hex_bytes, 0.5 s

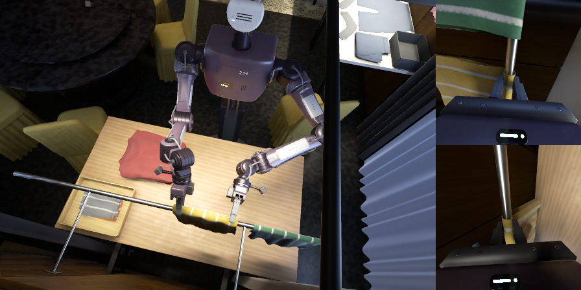R -101 959 214, -6 76 -65, 16 65 75, 21. L 93 964 177, -29 8 -95, -1 -100 -8, 20. Base. Camera 2265, 4 89 45, 100 -4 0

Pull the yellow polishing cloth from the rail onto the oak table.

7F28017C8800800800D407FD8047C9800800800D6A800800800
